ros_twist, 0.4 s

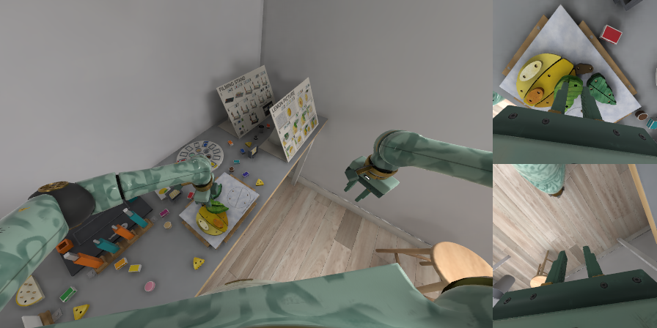R 334 -399 192, 0 -1 -100, 93 36 -1, 32. L 445 93 60, 0 0 -100, 98 -21 -1, 25. Base. Head -8 50. Camera 113 -11 668, 64 -9 -77, -14 -99 0

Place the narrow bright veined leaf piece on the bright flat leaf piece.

right_twist: {linear: {x: 0.000, y: 0.000, z: 0.000}, angular: {x: 0.00, y: 0.00, z: 0.00}}
right_gripper: {position: 0.032}
left_twist: {linear: {x: 0.001, y: -0.005, z: -0.009}, angular: {x: 0.00, y: 0.00, z: 0.02}}
left_gripper: {position: 0.012}
cmd_vel: {linear: {x: 0.000, y: 0.000}, angular: {z: 0.000}}
head: {pan: 0.00, tilt: 0.00}
